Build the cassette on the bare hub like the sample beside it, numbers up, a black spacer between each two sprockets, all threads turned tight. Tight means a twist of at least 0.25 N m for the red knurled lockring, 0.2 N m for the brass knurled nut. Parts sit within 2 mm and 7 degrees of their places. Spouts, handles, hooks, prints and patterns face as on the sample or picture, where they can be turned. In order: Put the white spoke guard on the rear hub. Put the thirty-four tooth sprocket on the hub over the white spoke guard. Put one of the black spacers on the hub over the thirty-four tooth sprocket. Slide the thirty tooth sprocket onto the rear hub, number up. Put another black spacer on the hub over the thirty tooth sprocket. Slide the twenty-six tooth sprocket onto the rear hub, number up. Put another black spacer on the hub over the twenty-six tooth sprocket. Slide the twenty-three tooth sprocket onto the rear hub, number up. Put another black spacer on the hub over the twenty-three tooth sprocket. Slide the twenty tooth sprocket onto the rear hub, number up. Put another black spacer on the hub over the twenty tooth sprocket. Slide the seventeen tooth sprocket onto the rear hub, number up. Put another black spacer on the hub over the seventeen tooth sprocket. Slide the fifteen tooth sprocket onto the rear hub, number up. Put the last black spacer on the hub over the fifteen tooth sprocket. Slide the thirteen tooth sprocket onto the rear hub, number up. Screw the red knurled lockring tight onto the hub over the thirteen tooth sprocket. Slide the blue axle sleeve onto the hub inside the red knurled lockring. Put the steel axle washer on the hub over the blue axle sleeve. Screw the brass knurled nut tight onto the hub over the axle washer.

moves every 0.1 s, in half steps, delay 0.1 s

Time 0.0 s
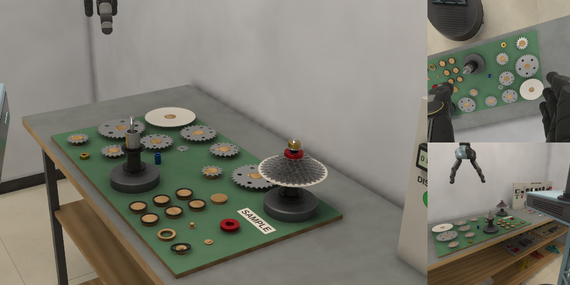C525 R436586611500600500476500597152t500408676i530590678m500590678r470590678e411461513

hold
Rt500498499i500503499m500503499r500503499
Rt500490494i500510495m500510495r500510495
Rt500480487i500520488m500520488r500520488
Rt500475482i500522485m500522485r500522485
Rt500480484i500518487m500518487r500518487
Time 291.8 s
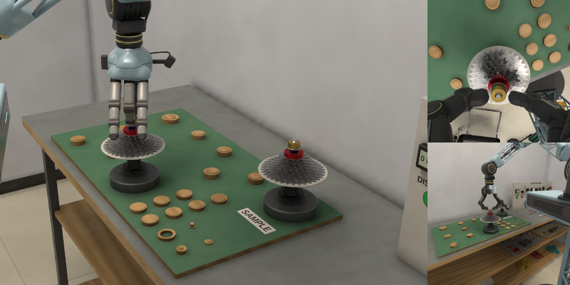C525 R455639580500600500511500401030t500472658i530624657m500525660r470624657e486505490

hold
R500500500
hold
hold
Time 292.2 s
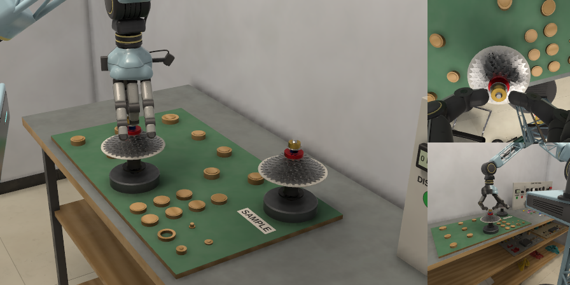C525 R455639580500600500521500402030t500472658i530624657m500525660r470624657e488507489

Rt500501500
Rt500504500m500496500
Rt500505500
Rm500496500
Rt500503500m500496500
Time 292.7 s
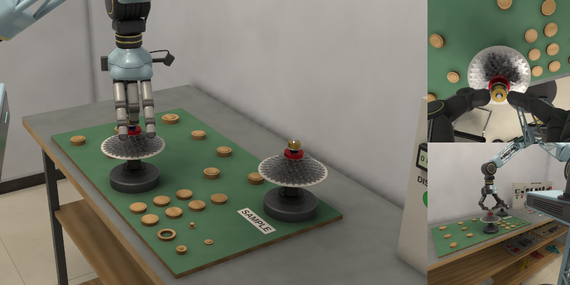C525 R455639580500600500521500402023t500476658i530624657m500522660r470624657e488507489

Rt500503500m500496500
Rt500503500m500501500
R500500500t500503500m500501500
Rt500500499m500497499
Rt500501498i500495504m500493498r500495504
Ri500493506r500493506
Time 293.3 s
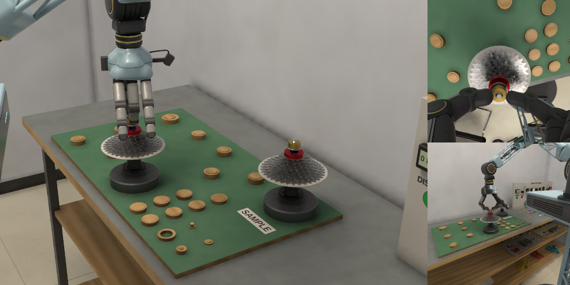C525 R455639580500600500521500402019t500479658i530624657m500521660r470624657e488506489

Ri500492506m500495498r500493506
Rt500503499i500493505r500493505
Ri500494505r500494504
Ri500496503r500495503
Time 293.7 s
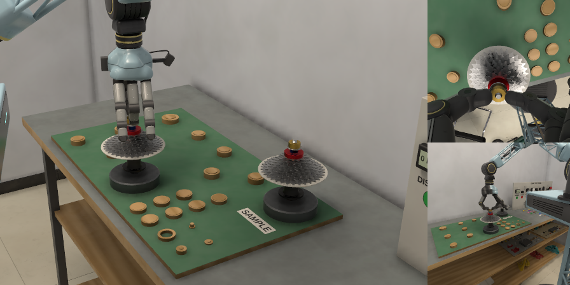C525 R455639580500600500521500402019t500478658i530616664m500520660r470616664e488506489

R500500500500502500500
R500500500500526500500
R500500500500556500500e483480507
R500500500500578500500
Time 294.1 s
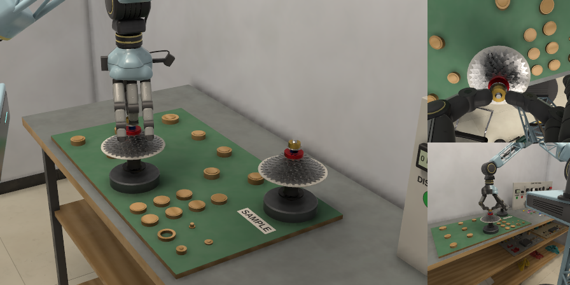C525 R455639580500600500514500401018t500478658i530612667m500520660r470612667e487506489

R500500500500588500500i500498501m500494498r500498502
R500500500500590500500e467464519
R500500500498590500500i500497502r500496503
R500500500498592500500t500503498i500497502
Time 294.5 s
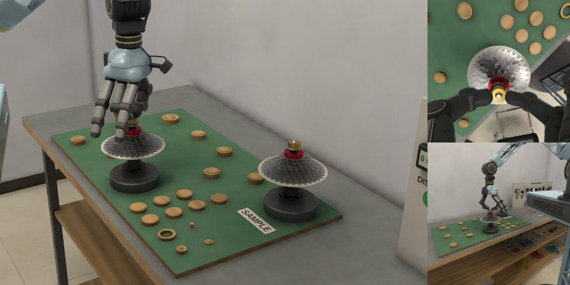C525 R455639580500600500455500411018t500478658i530610668m500520660r470611668e481498492

R500500500500592500500i500497502r500497502
R500500500500594500500i500497502m500493497r500497502e464466522
R500500500498596500500i500497502
R500500500498596500500t500504498m500492497r500498501
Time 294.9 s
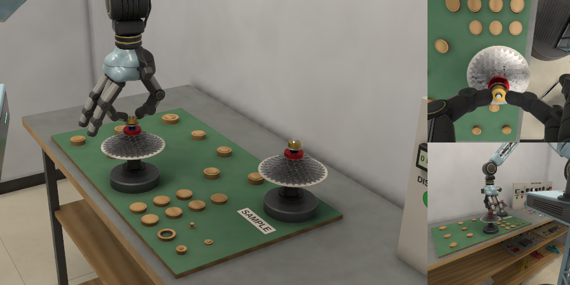C525 R455639579500600500406500467018t500478658i530606670m500520660r470606671e471489498

R500500500500598500500i500497501r500498501
R500500500500598500500t500505498i500497502m500491497r500497501
R500500500498598500500i500496502m500490496r500496502
R500502500498600500500t500506497i500496502m500489495r500495502e457478529
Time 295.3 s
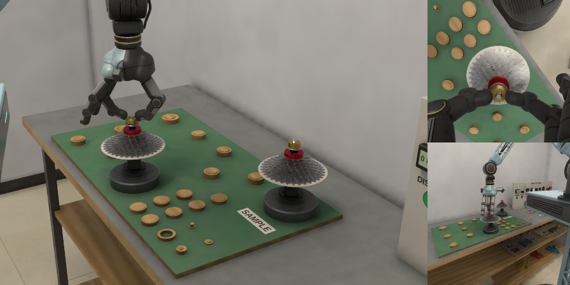C525 R455639579500600501404500528018t500478658i530603672m500520660r470604672e463484503

R502502500498602500500i500495502r500495503
R502502500498602500500i500495502r500495502
R502502500500604500500i500496502r500496502
R502502500500604498500
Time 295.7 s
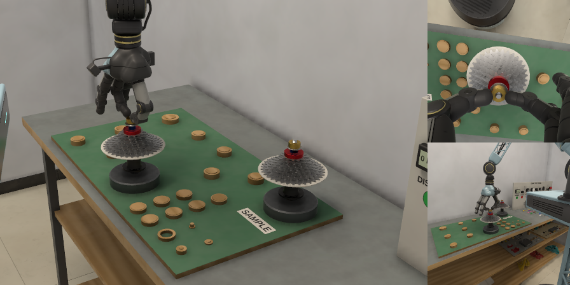C525 R454639580500600500448500585018t500478658i530598674m500520660r470598675e454479509

R502502500498606500500
R502502500498608500500e461488528
R502502500498608500500
R502502498500608500500
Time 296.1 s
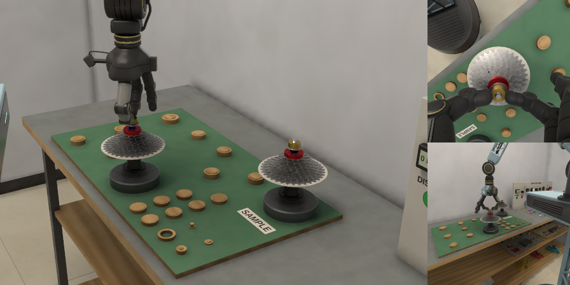C525 R454639580500600500532500595018t500478658i530596676m500520660r470596676e442474516

R502502498500608500500
R502502498498608500500
R502502498498610500500
R502502498498612498500
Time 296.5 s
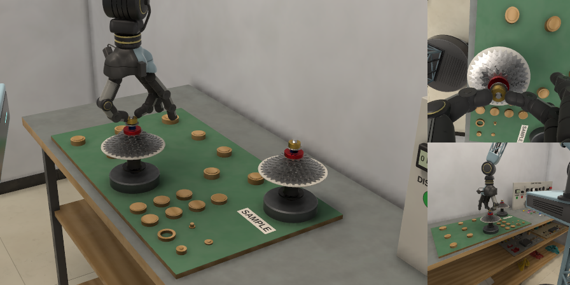C525 R454639580500600500585500552018t500478658i530596676m500520660r470595676e435473521

R500502498500612498500
R500502498500614498500e460498526
R500502498500614500500
R500502498498612500500
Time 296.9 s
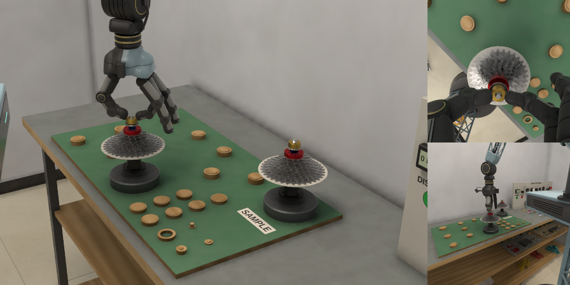C525 R454639580500600501596500473018t500478658i530596676m500519660r470595676e426472526

R500502498498612500500
R500502498500614498500
R500502498500614498500
R500502500500610498500
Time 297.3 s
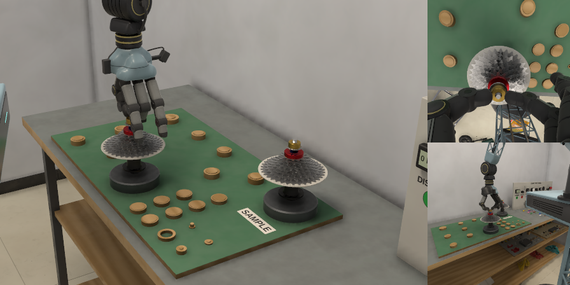C525 R454639580500600500545501411018t500478658i530596676m500519660r470595676e417472532

R500502500500596500500
R500502500500578500500
R500502500498544500500
hold
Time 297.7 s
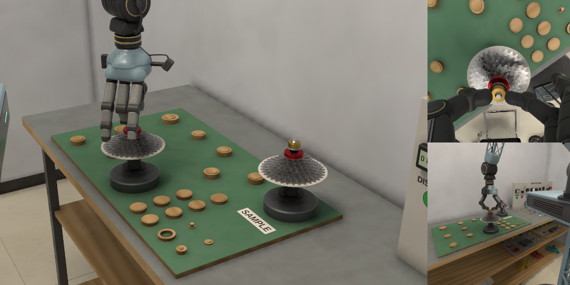C525 R454639580500600501471501404018t500478658i530596676m500520660r470595676e408473537

R500502502500500500500
hold
hold
Rt500505498i500499500m500492497r500499500
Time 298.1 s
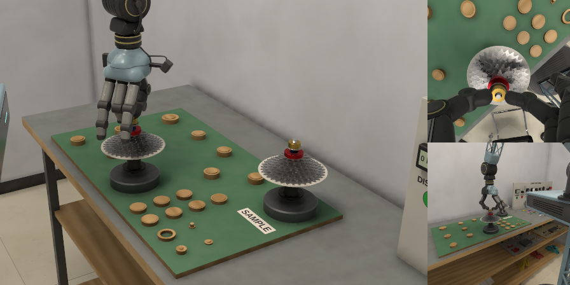C525 R454639580500600500469500405018t500478658i530596676m500520660r470595676e408473538

Rt500501499i500499500m500498499r500499500
Rt500499500i500501500m500501500r500501500
Ri500501500r500501500
Rt500498500m500501500
Rt500498500m500501500
Rt500496500m500504500
Rt500496500m500505501
Ri500502499r500502499
